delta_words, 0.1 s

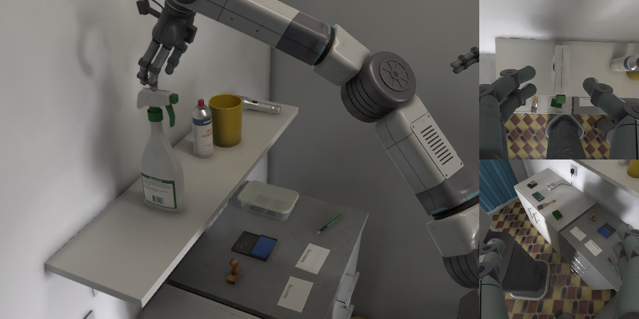R 579 498 1139, -72 60 -36, -45 1 89, 126, tips 0 -75 146, 12 74 147, -12 74 147. L -163 407 952, -35 92 17, 44 0 90, 55, tips 0 37 146, 12 -35 147, -12 -35 147. Camera 753, 0 54 84, 100 1 0

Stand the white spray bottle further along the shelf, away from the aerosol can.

R right 0 tipaway 0 L left 7 down 21 away 4 tipaway 0 close 9t500495500i500505500m500505500
